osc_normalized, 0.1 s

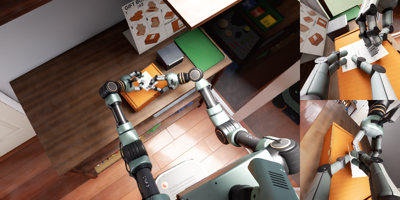R 629 -16 959, 33 86 -39, 69 6 72, 1, tips 0 -8 145, 12 9 146, -12 11 147. L 694 17 954, 17 -79 -59, -93 7 -36, 9, tips 0 12 144, 12 -14 147, -12 -14 147. Base. Camera 201 226 2089, 30 -16 -94, -46 -89 1

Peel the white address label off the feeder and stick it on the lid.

[0.000, 0.000, 0.000, 0.000, 0.000, 0.000, 0.78, 0.000, -0.012, -0.001, 0.000, 0.007, 0.000, 0.000, 0.000, 0.000, 0.000, 0.000, 0.000, 0.000, 0.000, 0.000, 0.69, 0.000, 0.008, 0.001, 0.000, 0.000, 0.000, 0.000, 0.000, 0.000, 0.000, 0.000, 0.000]
